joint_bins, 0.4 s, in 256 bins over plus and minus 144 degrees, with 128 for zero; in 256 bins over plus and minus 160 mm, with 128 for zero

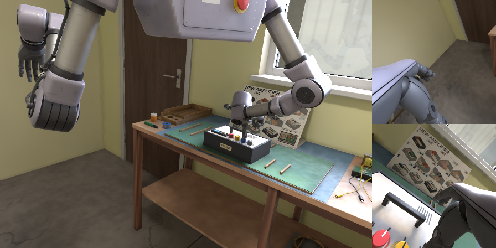R joints -38 21 103 -36 -68 106, 207 -506 127, 5 -22 -98, 22 -95 22, 96, tips 11 -16 121, 26 106 124, 5 107 125, -11 40 66, -27 38 60. L joints 3 19 132 15 -97 13, 441 317 352, 0 0 -100, -100 0 0, 96, tips 15 12 123, 26 -105 124, 5 -106 125, -16 -106 122, -40 -102 103. Torso joints 656. Base. Camera -558 410 536, 77 -55 -32, -56 -83 7

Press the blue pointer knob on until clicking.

127 129 130 129 127 128 238 130 130 128 128 128 128 128 128 128 128 128 128 128 128 128 128 128 128 128 128 128 255 128 128 128 128 128 128 128 128 128 128 128 128 128 128 128 128 128 128 128
